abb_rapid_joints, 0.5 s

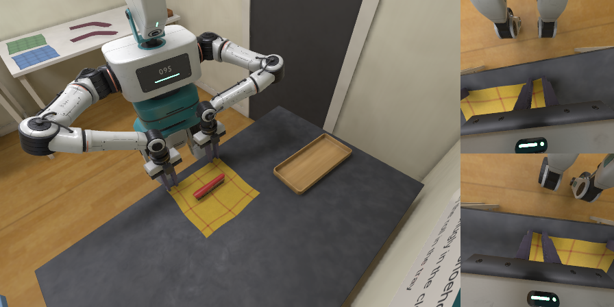R joints 101 38 -122 123 -97 64 -104, 350 -154 13, 0 0 -100, -13 99 0, 24. L joints 88 24 -107 121 78 -76 106, 319 63 13, 0 0 -100, -13 99 0, 24. Torso joints 343. Base. Camera 987 -241 836, -58 34 -74, 55 83 -5
T_ROB_R: MoveAbsJ [100.9,38.0,-122.3,122.9,-96.8,64.0,-103.6], vmax, fine, tool0;
T_ROB_R: g_MoveTo 24.0;
T_ROB_L: MoveAbsJ [87.7,24.4,-107.2,120.8,78.5,-75.8,105.6], vmax, fine, tool0;
T_ROB_L: g_MoveTo 23.6;
Set_torso [343.2];
Set_base [0.0,0.0,0.0];

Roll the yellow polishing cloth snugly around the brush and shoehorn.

T_ROB_R: MoveAbsJ [100.5,36.7,-121.7,122.5,-96.5,63.9,-102.8], vmax, fine, tool0;
T_ROB_R: g_MoveTo 7.6;
T_ROB_L: MoveAbsJ [87.4,23.3,-106.8,119.8,78.6,-75.6,105.6], vmax, fine, tool0;
T_ROB_L: g_MoveTo 6.8;
